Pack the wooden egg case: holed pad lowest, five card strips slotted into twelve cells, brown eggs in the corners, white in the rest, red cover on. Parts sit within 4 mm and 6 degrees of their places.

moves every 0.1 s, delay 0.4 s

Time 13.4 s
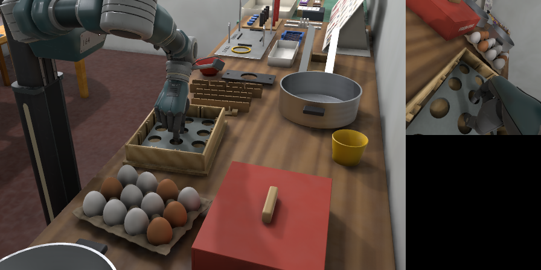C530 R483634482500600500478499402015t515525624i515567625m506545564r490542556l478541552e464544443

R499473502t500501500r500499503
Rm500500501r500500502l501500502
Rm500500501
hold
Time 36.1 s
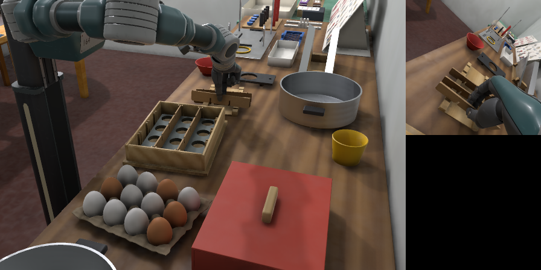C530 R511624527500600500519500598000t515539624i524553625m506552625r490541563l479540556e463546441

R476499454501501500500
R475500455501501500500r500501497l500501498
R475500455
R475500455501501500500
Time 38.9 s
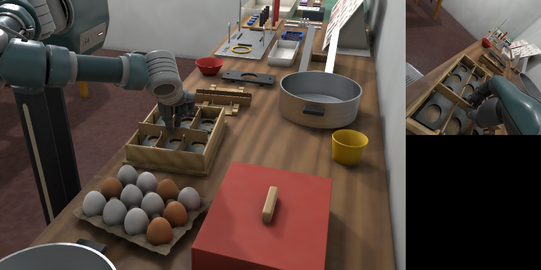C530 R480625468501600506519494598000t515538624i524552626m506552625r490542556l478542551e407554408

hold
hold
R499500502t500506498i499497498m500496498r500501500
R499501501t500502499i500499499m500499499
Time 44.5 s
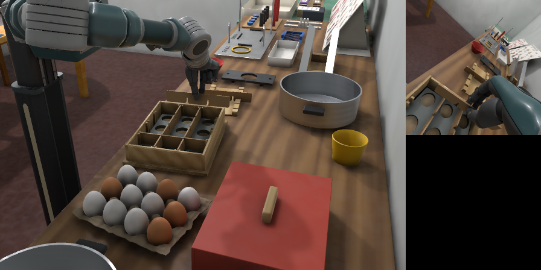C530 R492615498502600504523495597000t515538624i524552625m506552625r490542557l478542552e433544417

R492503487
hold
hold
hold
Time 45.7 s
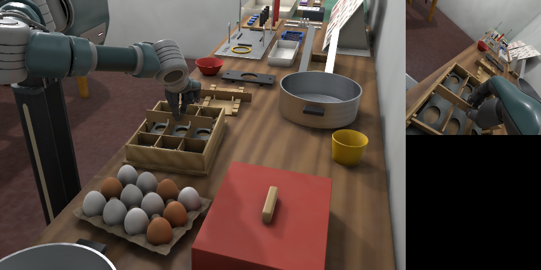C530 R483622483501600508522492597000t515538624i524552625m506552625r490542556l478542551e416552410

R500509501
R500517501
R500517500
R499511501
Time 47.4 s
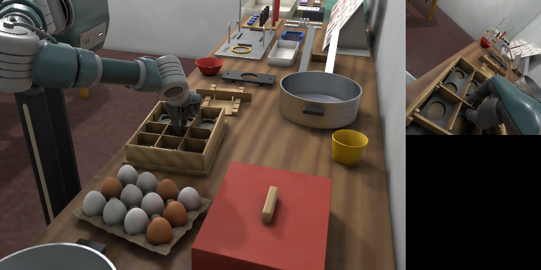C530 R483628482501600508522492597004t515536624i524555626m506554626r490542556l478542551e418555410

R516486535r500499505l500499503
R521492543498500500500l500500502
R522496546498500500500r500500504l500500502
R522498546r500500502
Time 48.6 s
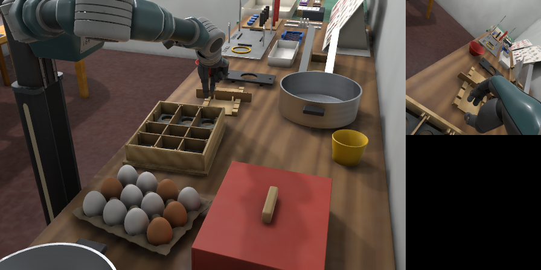C530 R504620524500600503520497598020t515529624i524564626m506564625r490540566l478539559e458542437

R510513524
R505509512
hold
hold
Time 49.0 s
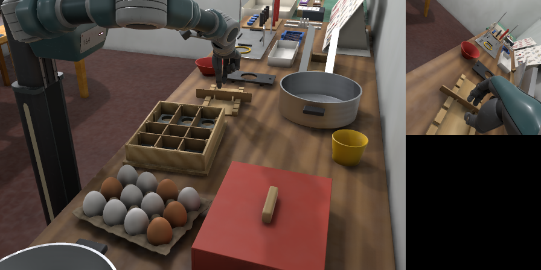C530 R513623542499600500520500598020t515529624i524564626m506564625r490540566l479539560e471543454

hold
hold
hold
R499509502499499500500t500505500i500494500m500495500
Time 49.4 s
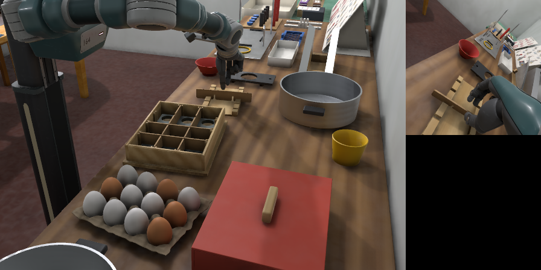C530 R515625545500600500520500598020t515529624i524564626m506564625r490540566l479539560e472544457

R500518502
R500519502499500500500i500494500m500495500
R500513501t500504500i500494500m500494500
R499506501t500504500i500494500m500495500
R498502501t500504500i500493499m500494499
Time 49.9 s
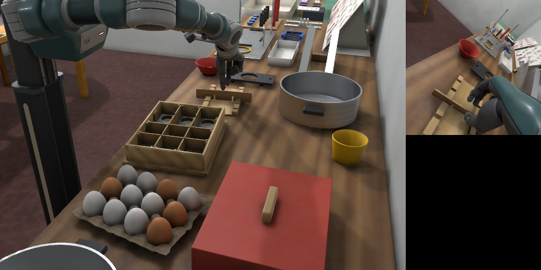C530 R515628545500600500519500598015t515531624i524561626m506562626r490540566l479539560e473547458

Rt500504500m500495499
R499500501t500501500i499499500m500498500
Rt501505498i499498499m500499499r500500499
Rt501509497i498495498m500498498r500500497l500500498
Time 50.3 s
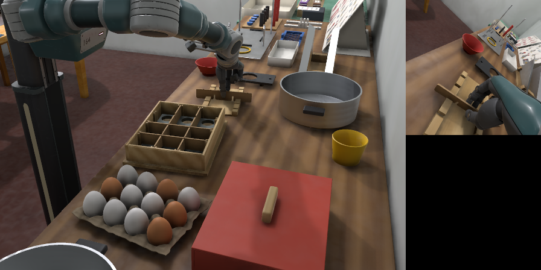C530 R515632545500600499519501598003t515536624i524554626m506555626r490540566l479539560e474548458

R500499501t501510497m500497498
R500496501i499494498m500496498r500500497l501500497
R499488501r500500497
R498478500r500500497l501501497
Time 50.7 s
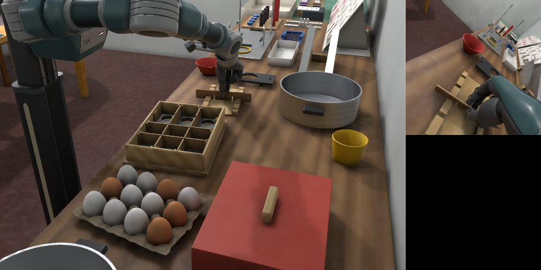C530 R515633545500600499519501598000t515538624i524552626m506553625r490540565l479539559e474548458

R495467494r500500497
R490462486501500500500
R482472472501501500500t501509497r500500497l500500498
R477486461501501500500
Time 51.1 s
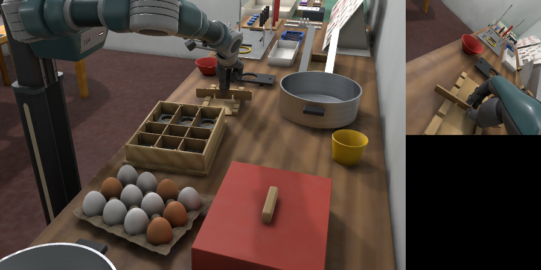C530 R515629545500600499519501598000t515538624i524552625m507553625r490540562l479539556e473545458

R474495455502501500500
R473498454502501500500r499501498l500501498
R473500455501501500500
R473500456501501500500
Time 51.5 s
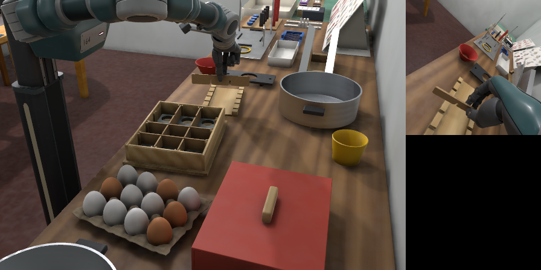C530 R509616536500600500520500598000t515538624i524551625m507553625r491540559l479540553e464537445

R473501456501501500500r500502499l500501499
R474502457501501500500
R478503463
R482504472500500501500
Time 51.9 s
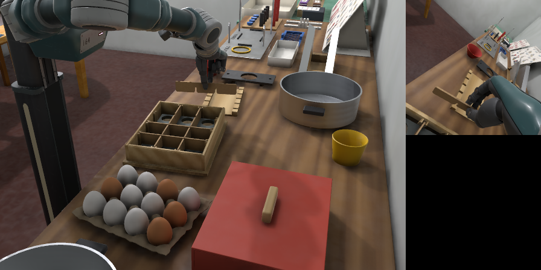C530 R498615516501600503522496598000t515538624i524551625m507553625r490541557l479541551e446539427

R490503486500500501500
R497501497
hold
hold
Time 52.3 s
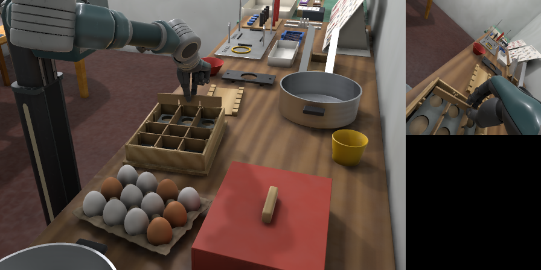C530 R488616498502600505523494597000t515538624i524551625m507553625r490543556l478542551e428544415

R501503502497503501500
R502506504494506502500
R502505504
R500504503498502500500
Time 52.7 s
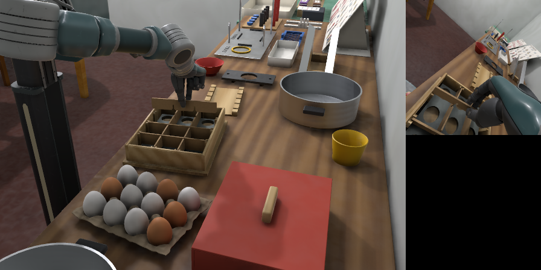C530 R486617496501600506523494597000t515538624i524551625m507553625r490543556l478542551e427544415

R500507502
R500509503
R500507503
hold
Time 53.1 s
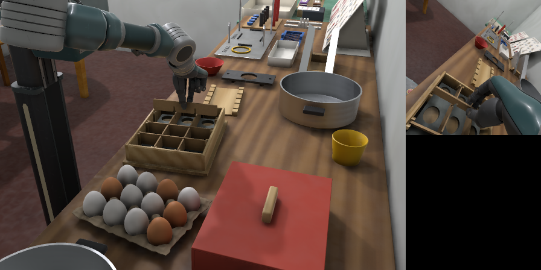C530 R487619496499600500529500596000t515538624i524551625m507553625r490543556l478542551e430541417

hold
hold
R499509501
R499517500
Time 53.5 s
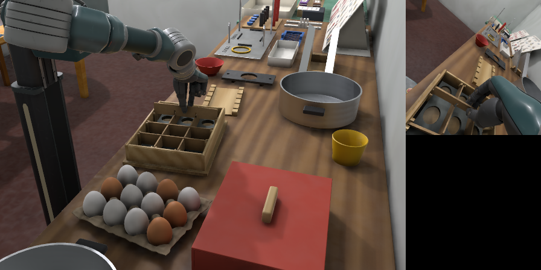C530 R487622497499600500529500596000t515538624i524551625m507553625r490543556l478542551e432542417

R500517500
R500511501
R499505502
hold
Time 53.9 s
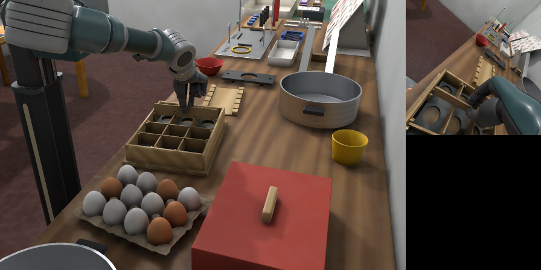C530 R487624497500600500529500596000t515538624i524551625m507553625r490543556l478542551e433544417

R499500501
hold
Rt501507498i499497499m499497499
R500501501t500502500i500499500m500499500
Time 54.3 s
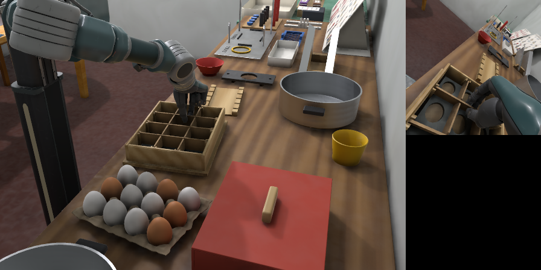C530 R487629496500600500529500596000t515538624i524551625m507553625r490543556l478542551e434545417

Rt500499500i500501500m500501500
Rt500499500i500501500
R499500501t500498500i500502500m500502500
R499498502t500498500i500503500m500503500
R499496502t500494500i500508500m500507500r500499501l500499501
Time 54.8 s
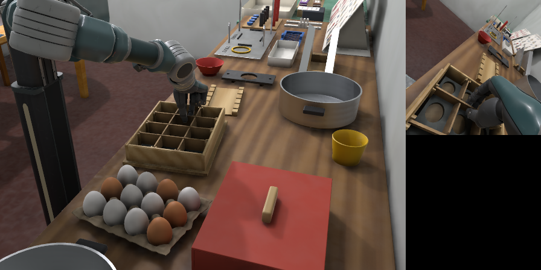C530 R487629496500600500529500596000t515537625i525552626m507553625r490543556l478542551e434545417

R499492502t500493500i500511500m500509500r500497503
R499485501t500495500i499509500r500498506l501498505
R499468501r500499504l500499504
R499457501r500500503l501498504
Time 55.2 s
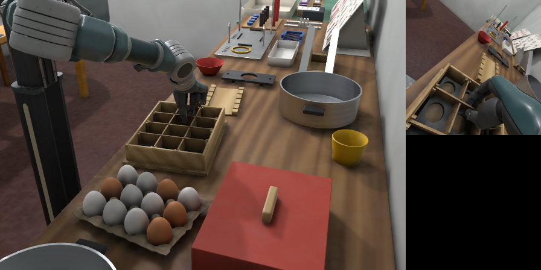C530 R487628496500600500529500596007t515534624i525556626m507557625r490542556l478542551e434545417

R499469502r500500502l501498503
R499489502r500500502l501499503
Rr500500502
Rr500500502
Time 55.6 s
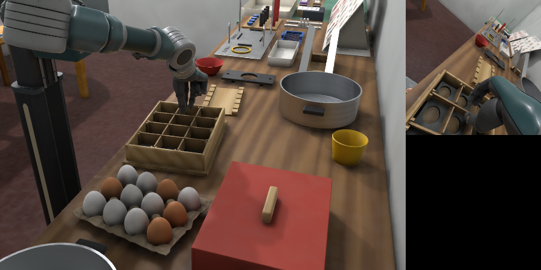C530 R487616496500600500529500596020t515530624i524565626m507564625r490540561l478540555e430540417

Rr500500502l500501501
R499500501r500500502
Rt500499500i500502500
Rt500490502i499512502m499492494
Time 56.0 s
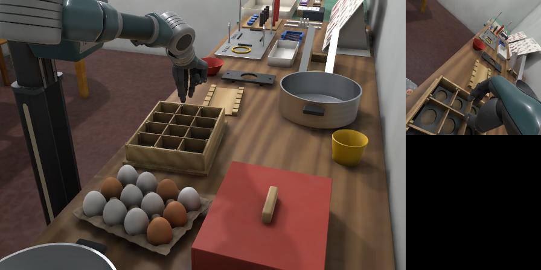C530 R487613496500600500529500596020t515529624i524565626m507564625r490540565l479539559e429539417

Rt500476502i498526502m498482477
Rt500468500i494531500m499480461
Rt500469497i495527497m499489460
Rt500480496i496517496m501497477l500500501
Ri496508497m501501489
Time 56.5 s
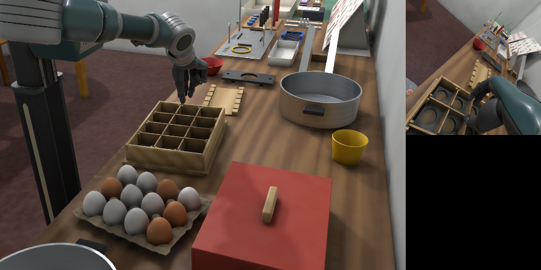C530 R487613496500600500529500596032t515519626i523577628m506554617r490540566l479539559e429539417

Rm501500495
hold
B500499500
B500494500
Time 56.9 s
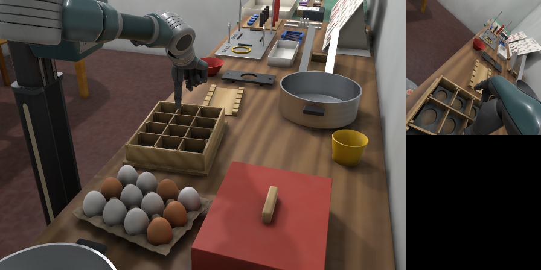C530 R487613496500600500529500596070t515489623i517605624m506543578r490540566l479539560e429539417

B500486500
B500477500
B500469500
B500462499
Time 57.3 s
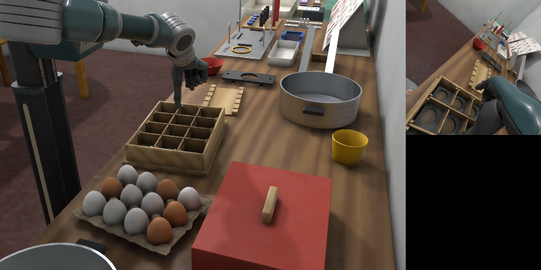C530 R487613496500600500529500596071t515488623i515605624m506543574r490540566l479539560e429539416

B500457499
B500453499
B500452500
B499452500
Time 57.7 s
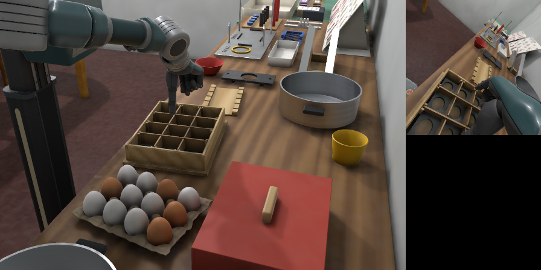C530 R483613483500600500529500596071t515488623i515605624m506543574r490540566l479539560e424539404

B499454500
B500457499
B500462499
B500468500
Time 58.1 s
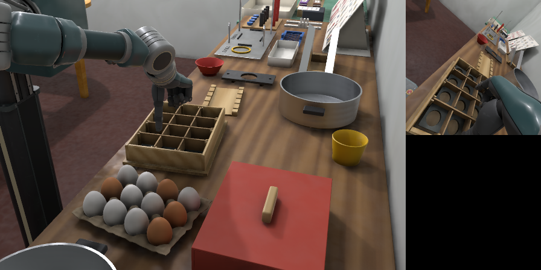C530 R475613461500600500529500596071t515488623i515605624m506543574r490540566l479539560e418539384

B500476500
B500485500
B500494500
hold
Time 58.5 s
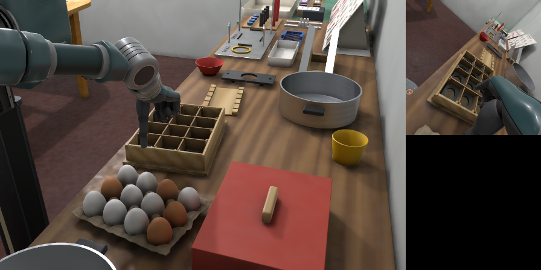C530 R470613447500600500530500596071t515488623i515605624m506543574r490540566l479539560e412539368

hold
hold
hold
hold
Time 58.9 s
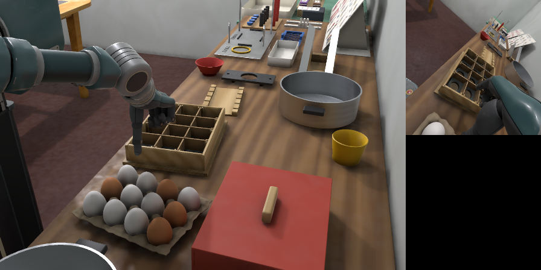C530 R469613444500600500529500596071t515488623i515605624m506543574r490540566l479539560e411539364

hold
hold
hold
R494501493500494500500t500509502i500497501
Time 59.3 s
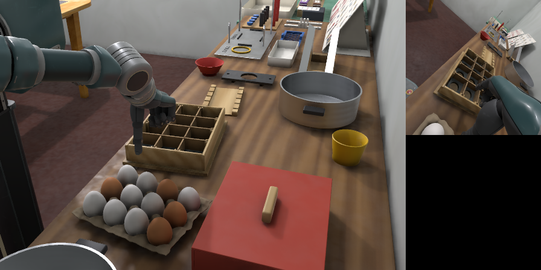C530 R469613443500600500530500596071t515488623i515605624m506543574r490540566l479539560e411539364

R487503484500487500500t500515501i500491501
R480505474500480500500t500517501i500488501
R475506467500474500500t500513500i500488500
R472506463500471500500t500512500i500489500
R472505461499470500500t500513500i500488500
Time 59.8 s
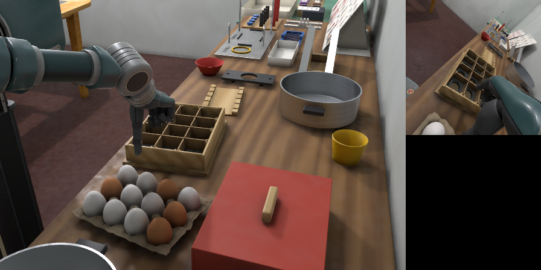C530 R467614440500600500520500598061t515496624i515601625m506543574r490540566l479539560e408542362

R471504461499469500500t500506500i500488500
R472504463499470500500t500503500i500490500
R476506469499474500500t500502500i500495500e489502498
R482507476499479501500i500497500
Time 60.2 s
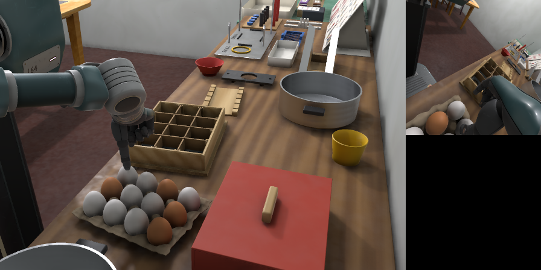C530 R456616426500600500485500599039t515511624i515587626m506543574r490540566l479539560e398549358

R490504487499488501500t500503500
Ri500495499m500500499r500500499l500500499
Ri499500500m500501500r499500500
Rr499500500
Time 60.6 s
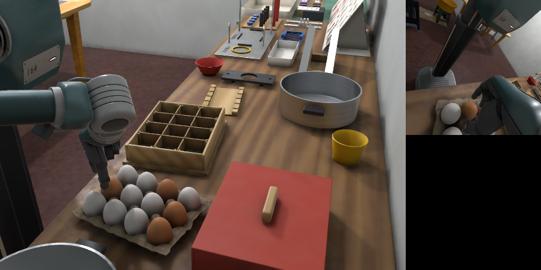C530 R446618411501600501446500584028t515516624i515576626m506543574r490540566l479539560e392551356

Ri500502500m500500501r500500501
hold
R500500502l501500500
hold
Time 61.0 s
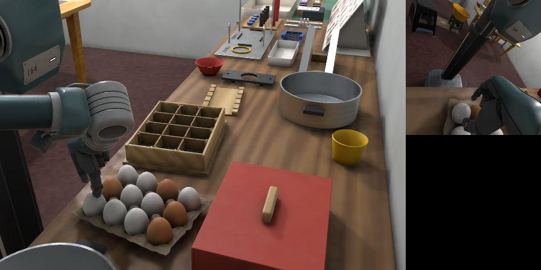C530 R444619408500600500441500581025t515519624i515574625m506544574r490540566l478539559e392551356

hold
hold
R501511501499501500500
R502522500499503500500
R501522500
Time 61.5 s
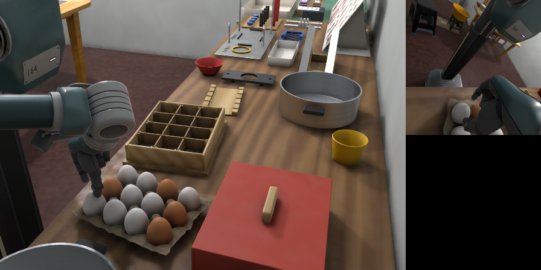C530 R444619409500600500441500581025t515519624i515575625m506543575r490540566l479539559e392551356

R500515501
R499506502500500500500
hold
R500500501
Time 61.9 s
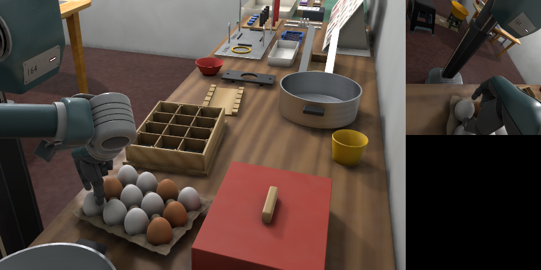C530 R445626408499600499443500582025t515519624i515575625m506543575r490540566l479539559e394553356

hold
Rt499502500i500498500
Rt499504500i500496500
R500500502500501500500t499504500
Rt500504500i500501500
R499499501500499500500t500504499i500496499m500500499r500500499
Rt501513497i501487497m500500497r500500497l500500498
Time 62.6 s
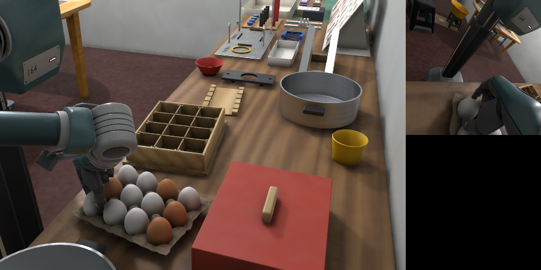C530 R445628408499600499443500582024t516520624i515574625m506543575r490540566l479539559e394554356

Rt501520495i502478495
Rt502521494i503478494m500500497r500500497l500500497
R499496501t501522494i503478494m500500497r500500497
R500487501m500500497r500500497l501501498
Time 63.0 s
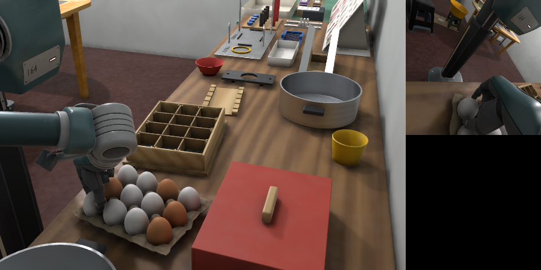C530 R445628408499600499443500582021t515522624i515574625m506543574r490540566l479539559e394554356

R500477502m500500497r500500497l501501498
R501466507t502522494m500500497r500500497l500501498
R505460514e503484502
R512469528500501500500m500500497r500501497l500500498e519483506
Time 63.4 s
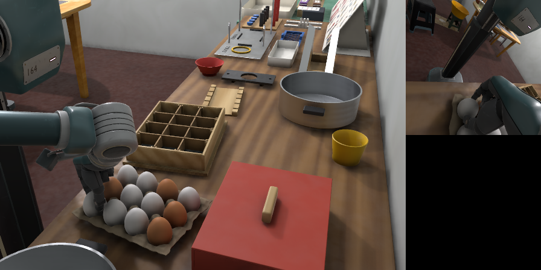C530 R445627408499600499443500582019t515523624i515571625m506543570r490540562l479539556e394553356

R519483541
R523493547500501500500m500500497l500501498
R523498549500501500500
R522499549500501500500m500501498r499501499
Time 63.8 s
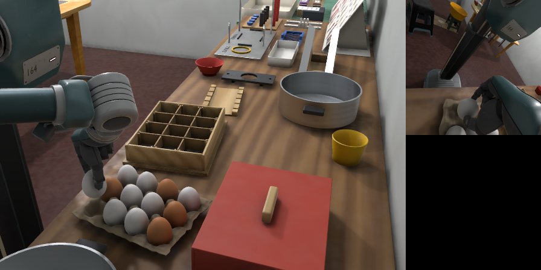C530 R448611414500600499443500582019t515523624i515571625m506543566r490540559l479541553e397547358

R522500549501502500500
R523500549501502499500e540495525
R523500549m500501500r500502499e539495528
R523499549500501499500e538497531
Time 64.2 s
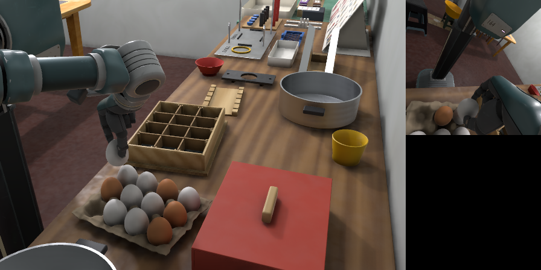C530 R457610432499600499444501583019t515523624i515571625m506544563r490541557l478541552e416544365

R523500549e536499533
R523500548501502499500
R522500548
R522502548
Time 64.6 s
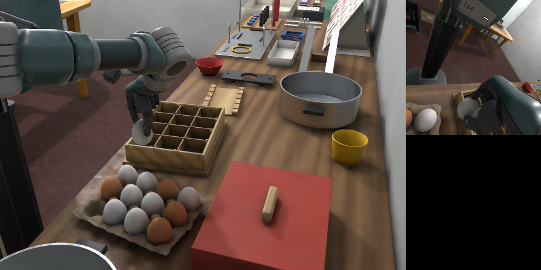C530 R467610453499600499446501584020t515523624i515571625m506545563r490542556l478542551e434542378

R522504547500501500500
R518510538
R512514527501501499500
R506510513
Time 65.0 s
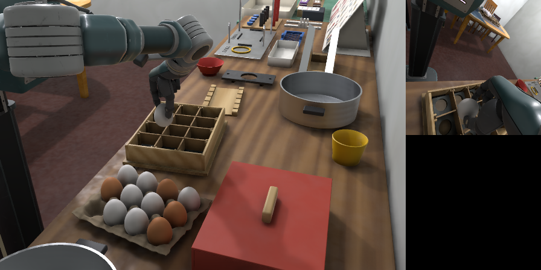C530 R477610474500600499447500585020t515523624i515571625m506545563r490543556l478542551e449542394

hold
hold
hold
R499512501500501499500
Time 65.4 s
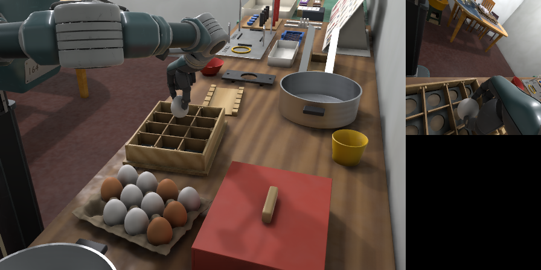C530 R484614489499600500448500586020t515523624i515571625m506545563r490543556l478542551e455546405

R498523501
R498526501
R499521502
R500514501
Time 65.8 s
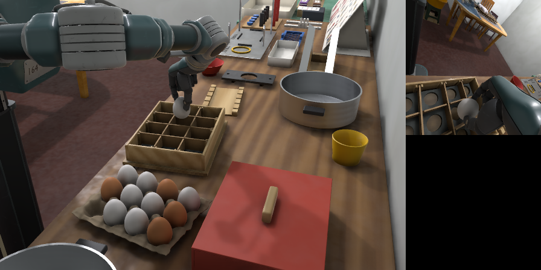C530 R485615489500600500449500586020t515523624i515571625m506545563r490543556l478542551e455547405

R499507501
R499503501
R499503501t503523494
hold
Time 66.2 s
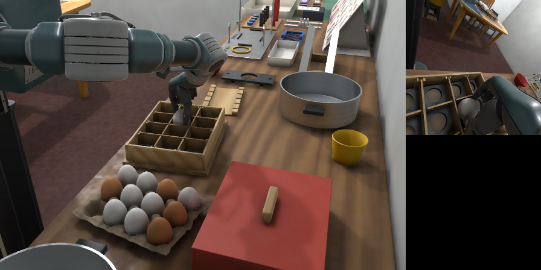C530 R484626489500600500449500586020t515523624i515571625m506545563r490543556l478542551e456552406

R499502501
hold
hold
Rt502517496i502484497
